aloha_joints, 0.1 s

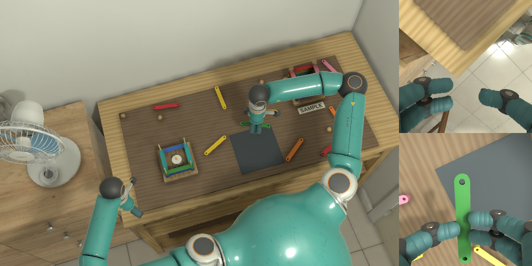R joints 119 70 -83 115 -78 84 102, 460 -160 101, 0 0 -100, -85 52 0, 9, tips 0 -15 130, 12 11 131, -12 11 131. L joints 98 117 -61 126 -69 88 -113, 364 392 154, 1 1 -100, -86 -52 -1, 27, tips 0 23 129, 12 -21 131, -12 -21 131. Torso joints 383. Base. Camera -129 252 1585, 40 -13 -91, -44 -90 -7
[1.702, 2.047, -1.071, 2.202, -1.203, 1.536, -1.978, 0.22, 0.000, 0.023, 0.129, 0.012, -0.021, 0.131, -0.012, -0.021, 0.131, 2.084, 1.226, -1.444, 2.013, -1.366, 1.459, 1.781, 0.07, 0.000, -0.015, 0.130, 0.012, 0.011, 0.131, -0.012, 0.011, 0.131, 0.383, 0.000, 0.000, 0.000]

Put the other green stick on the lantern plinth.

[1.698, 2.046, -1.075, 2.202, -1.205, 1.531, -1.978, 0.22, 0.000, 0.023, 0.130, 0.012, -0.021, 0.131, -0.012, -0.021, 0.131, 2.127, 1.062, -1.443, 1.912, -1.351, 1.473, 1.784, 0.00, 0.000, -0.012, 0.128, 0.012, 0.009, 0.130, -0.012, 0.009, 0.130, 0.385, 0.000, 0.000, 0.000]
